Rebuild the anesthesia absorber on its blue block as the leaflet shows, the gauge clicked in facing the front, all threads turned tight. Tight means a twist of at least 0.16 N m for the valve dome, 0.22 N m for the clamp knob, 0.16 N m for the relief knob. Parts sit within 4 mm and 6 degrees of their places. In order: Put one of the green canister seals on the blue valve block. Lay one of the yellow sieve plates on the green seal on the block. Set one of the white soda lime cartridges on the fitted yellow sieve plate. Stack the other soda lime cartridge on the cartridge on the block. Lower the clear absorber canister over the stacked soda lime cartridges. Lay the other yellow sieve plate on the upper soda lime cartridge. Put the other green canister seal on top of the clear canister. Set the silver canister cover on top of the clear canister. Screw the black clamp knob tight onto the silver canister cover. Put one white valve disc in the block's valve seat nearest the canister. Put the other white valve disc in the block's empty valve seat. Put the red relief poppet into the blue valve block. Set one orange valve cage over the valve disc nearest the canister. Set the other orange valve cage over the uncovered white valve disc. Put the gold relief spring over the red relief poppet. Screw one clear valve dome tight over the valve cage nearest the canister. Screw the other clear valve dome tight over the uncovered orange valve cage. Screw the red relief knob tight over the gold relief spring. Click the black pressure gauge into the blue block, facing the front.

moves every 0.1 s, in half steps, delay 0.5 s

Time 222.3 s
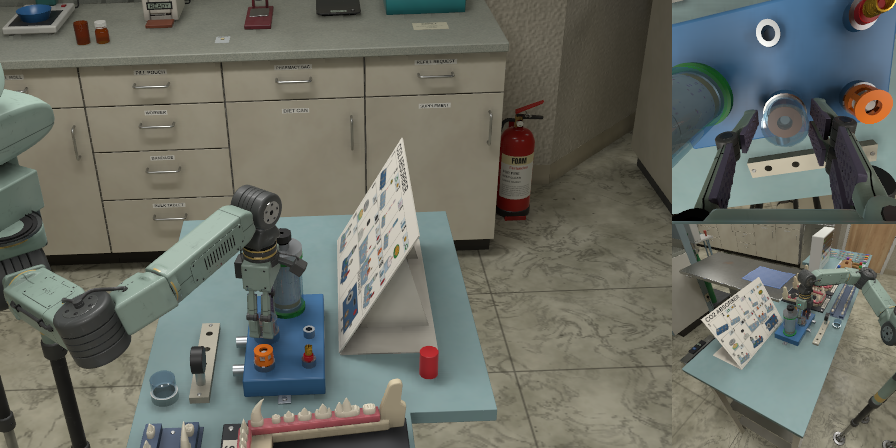C531 R457754593500600500492500400055e397708527

hold
hold
hold
hold
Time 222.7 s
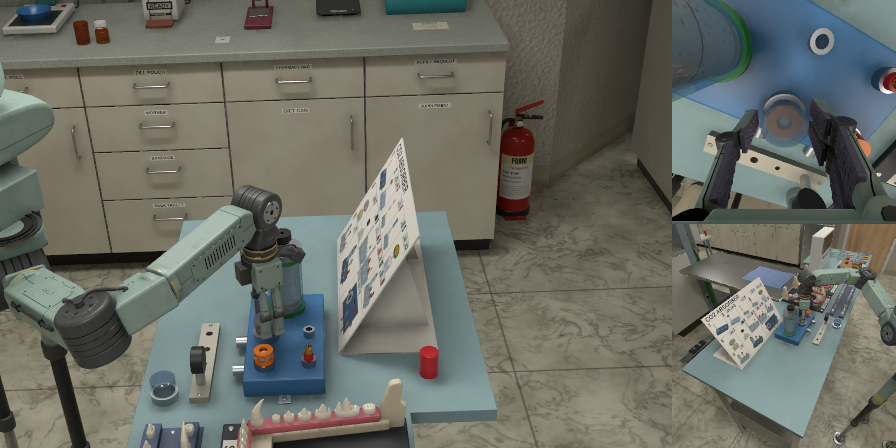C531 R457754593500600500544500410055e397708527

hold
R499500502500502500500
R499500502500534500500
R499500502500574500500
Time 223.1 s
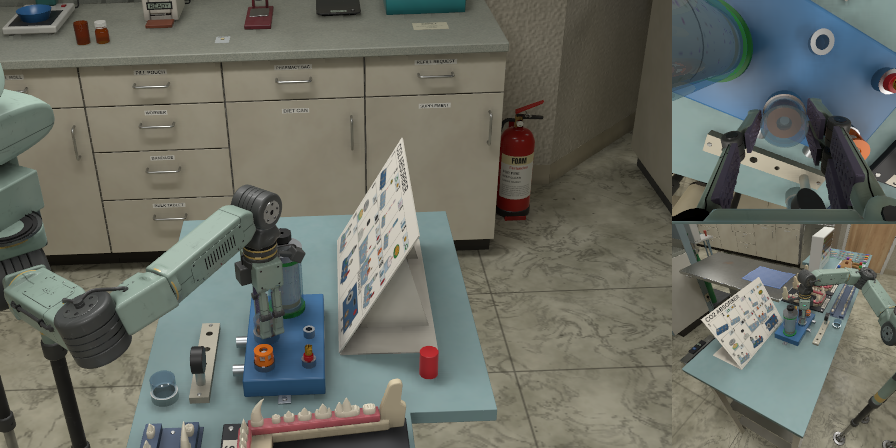C531 R457754593500600500544500410045e397708527

R499500502500600500500
R499500502500606500500
R499500502500606500500
R499500502500608500500
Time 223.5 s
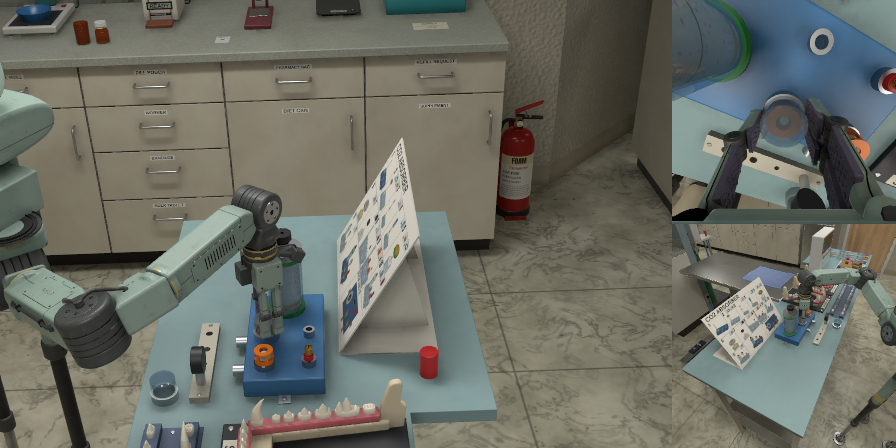C531 R457754593500600500544500410044e397708527

R499500502500606500500e492474504
R499500502500606500500
R500500503500608500500e496482505
R500500503500604500500e502500501
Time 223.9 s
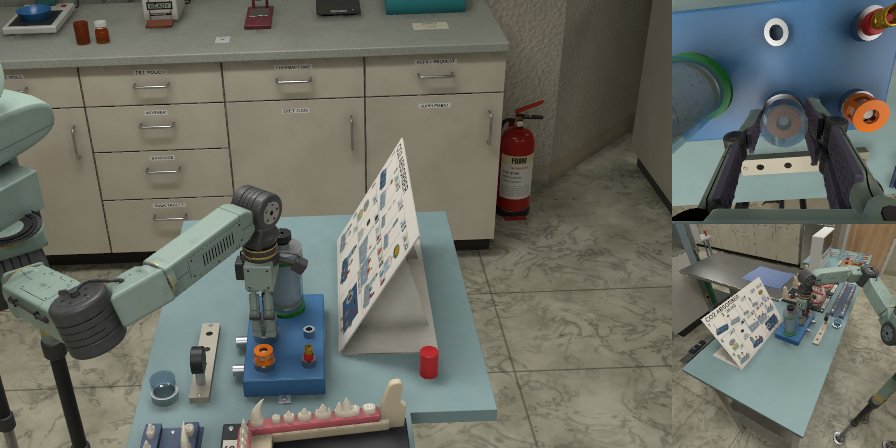C531 R457754593500600500484500401044e396703527

R500500503500574500500
R500500503500532500500
hold
hold
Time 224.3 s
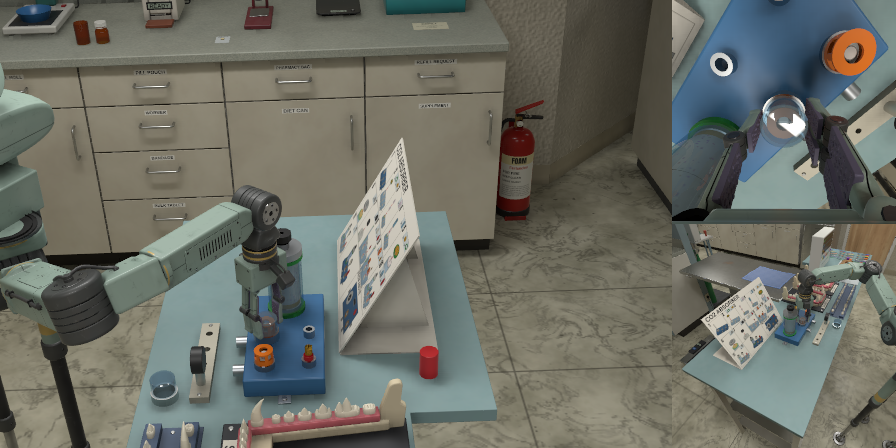C531 R457754593500600500420500440044e394697528

R500500500500500500500
hold
hold
hold
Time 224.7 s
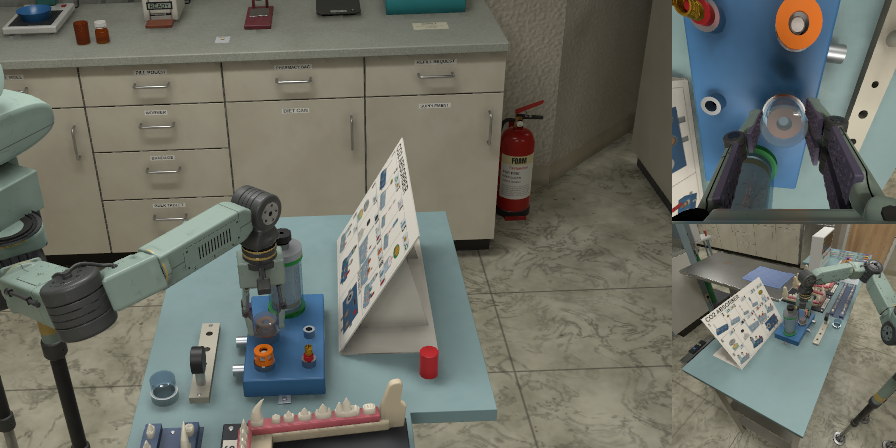C531 R457754593500600500401500486044e394697528

R500500500500500500511
hold
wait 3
R502488501500502500500
R500468503
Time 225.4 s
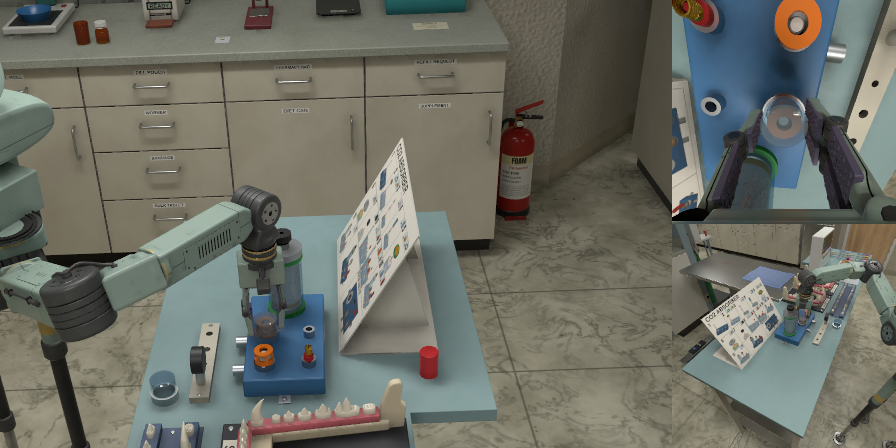C531 R457754593500600500401500486045e393697528

R496448499500496500500
R489440494500486500500
R475448483500470500500
R456468472500454500500
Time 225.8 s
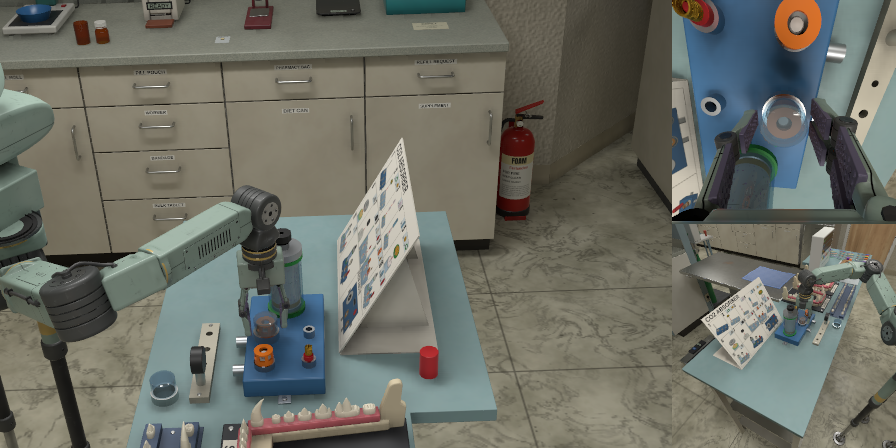C531 R457754593500600500401500486055e393697528

R445484463500442500500
R443494462499434502508e459532461
R440498460499430502500e457540460
R435502456499432502500e445532461
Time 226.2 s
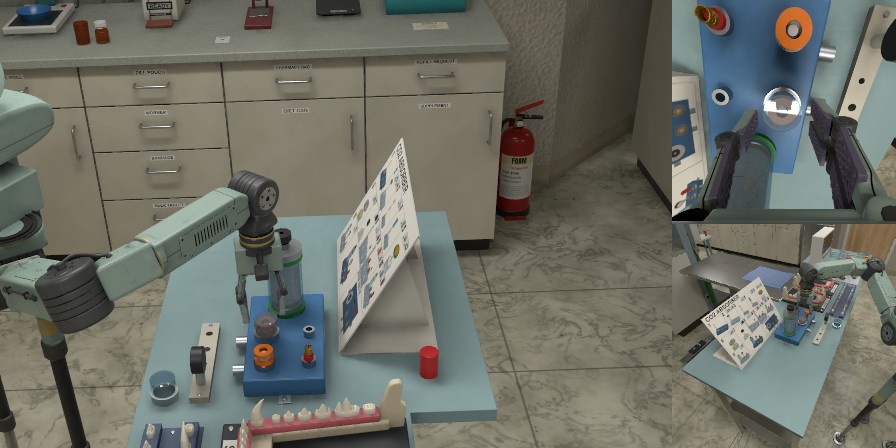C531 R456745593500600500402500483055e392693529

R432504454499432502500e428514463
R431506455500430503500e424508468
R429512454500428503500e415506470
R426520452500430503500e399500474
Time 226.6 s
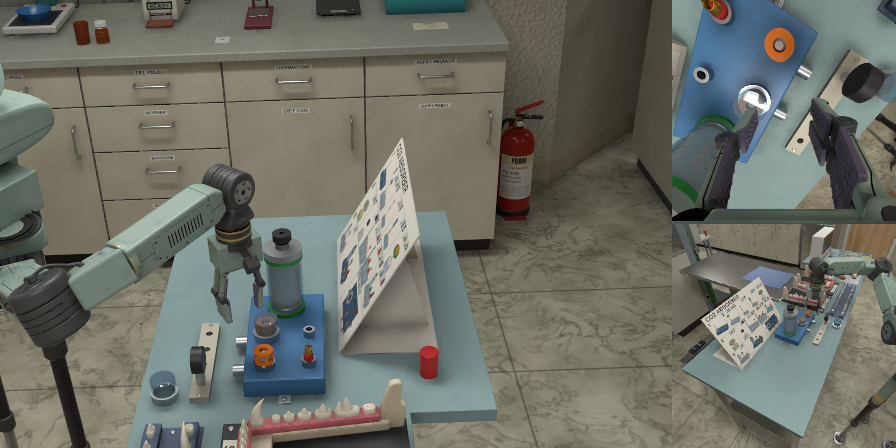C531 R445740586501600500416501446056e383696522

R426528452500432500500e401514478
R435534456500432500500e410520482
R451540468499440502500e434524488
R464542475499448502500e448520493
